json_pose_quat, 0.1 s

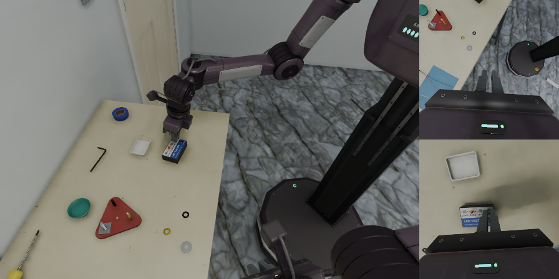R 504 -406 44, 9 -13 -99, -82 -58 0, 5. L 617 73 217, -18 -46 -87, -93 36 0, 10. Camera 759 113 698, -40 -51 -76, -80 60 1
{"right": {"position": [0.504, -0.406, 0.044], "rotation": [0.035, 0.885, -0.458, 0.070], "gripper": 0.005}, "left": {"position": [0.617, 0.073, 0.217], "rotation": [0.213, 0.547, -0.796, 0.145], "gripper": 0.010}}

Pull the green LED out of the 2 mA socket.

{"right": {"position": [0.504, -0.406, 0.040]}}
